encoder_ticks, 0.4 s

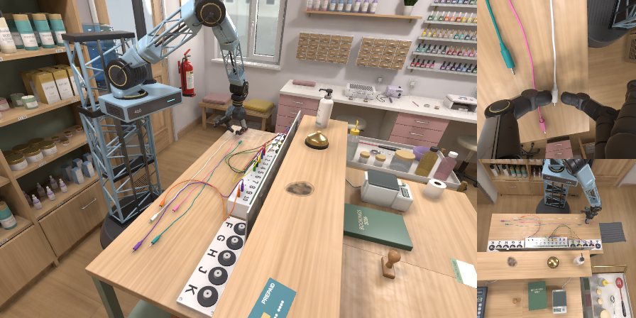R joints -18 51 39 120 -57 33 -82, 399 417 19, -6 -1 -100, -100 0 6, 14, tips 0 -20 158, 30 125 157, 0 17 160, -30 125 157. Torso joints 593. Camera 1168 -727 682, -46 72 -52, 83 56 4
1847,2628,2491,3411,1401,2424,1115,14,0,-20,158,30,125,157,0,17,160,-30,125,157,593

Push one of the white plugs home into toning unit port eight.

1837,2633,2477,3412,1383,2409,1125,13,0,-20,158,30,125,157,0,18,160,-30,125,157,593
